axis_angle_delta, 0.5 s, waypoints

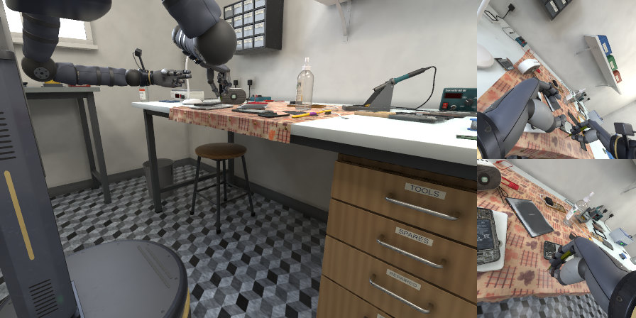R 498 17 830, 15 3 -99, 93 -35 13, 2, tips 15 37 124, 24 57 126, 6 52 124, -10 43 55, -22 42 51. L 471 230 905, 29 -96 0, -96 -29 0, 35, tips 15 -22 124, 24 -72 125, 6 -72 125, -10 -40 66, -22 -39 59. Base. Camera -69 -724 856, 63 72 -29, 75 -66 0

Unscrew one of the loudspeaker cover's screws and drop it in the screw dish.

right position: 7.1 -10.9 0.0; rotation: 0.00 -0.04 -1.00 18.4; gripper: 0.0; thumb: 0.3 0.9 -0.3; index: -0.3 -1.1 -0.4; middle: 0.0 0.1 0.0; ring: 0.0 0.0 0.0; little: 0.1 0.0 0.0
left position: 0.0 0.0 0.0; gripper: 3.5; thumb: 0.0 0.0 0.0; index: 0.0 0.0 0.0; middle: 0.0 0.0 0.0; ring: 0.0 0.0 0.0; little: 0.0 0.0 -0.1
base: 0.0 0.0 0.0
